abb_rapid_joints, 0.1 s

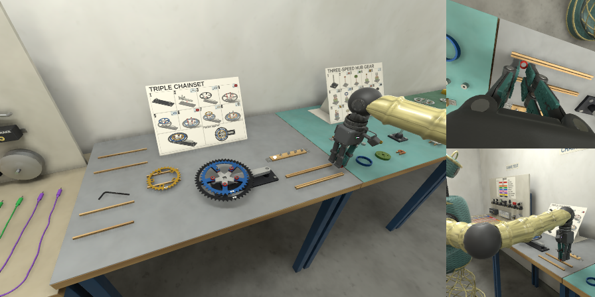R joints 106 63 78 102 -83 -91 16, 728 -398 916, 0 0 -100, -38 92 0, 14. Torso joints 520. Base. Camera 137 4 1384, 81 5 -59, 6 -100 0
MoveAbsJ [106.3,62.9,77.9,102.3,-82.6,-90.8,16.1], vmax, fine, tool0;
g_MoveTo 14.4;
Set_torso [520.1];
Set_base [0.0,0.0,0.0];

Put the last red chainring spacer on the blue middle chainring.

MoveAbsJ [107.8,60.1,79.0,103.8,-80.6,-92.4,20.4], vmax, fine, tool0;
g_MoveTo 10.1;
